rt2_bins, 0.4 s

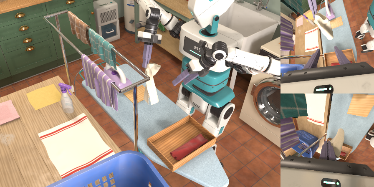R 464 -74 1231, 43 27 -86, -90 8 -43, 2. L 435 145 1239, 25 -52 -82, -94 9 -34, 63. Base. Camera 1276 843 2102, -49 -58 -66, -76 65 -1

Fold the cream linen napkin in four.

0 128 128 128 128 128 128 249 128 128 128 128 128 128 129 128 128 128
